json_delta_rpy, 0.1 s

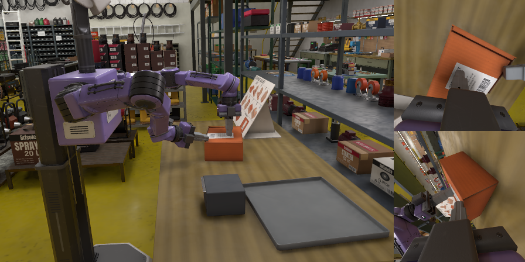R 497 -18 92, 85 44 -29, -33 3 -94, 0. L 604 25 94, -1 -10 -99, -99 -10 2, 0. Base. Camera 427 -1260 486, 3 96 -28, 100 -4 -3

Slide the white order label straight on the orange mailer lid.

{"left": {"position": {"x": 0.8, "y": 0.1, "z": 0.0}}}
